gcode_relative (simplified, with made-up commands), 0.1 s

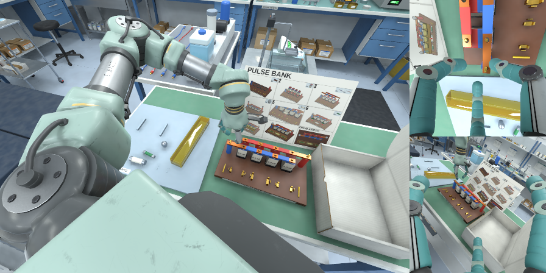R 279 -276 332, 52 84 -12, 84 -53 -11, 142, tips 0 -82 147, 71 41 147, -71 41 147. L 478 215 132, 19 -6 -98, -68 -73 -9, 39, tips 0 28 147, 24 -14 146, -24 -14 146. Base. Head 39 51. Camera 83 48 634, 49 39 -78, 62 -78 0

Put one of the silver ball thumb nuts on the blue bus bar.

T2 G91 G1 X-6.1 Y13.8 Z0.9 A-0.9 B-2.9 C5.8 S39.2
